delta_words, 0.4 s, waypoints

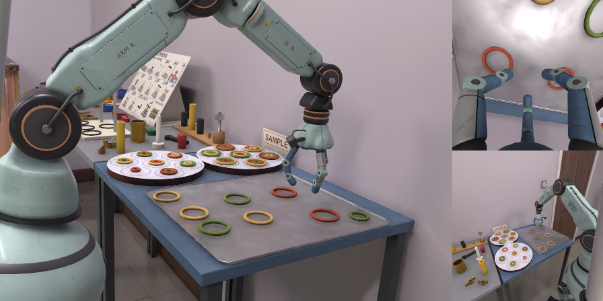R 219 351 1041, -1 100 1, -28 -1 96, 56, tips 0 -36 147, 31 18 147, -31 18 147. Base. Camera 419, 1 26 96, 100 -5 0

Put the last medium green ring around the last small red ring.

R right 103 down 14 near 48 cw 2 open 1t500500500i500500500m500500500 B500500500
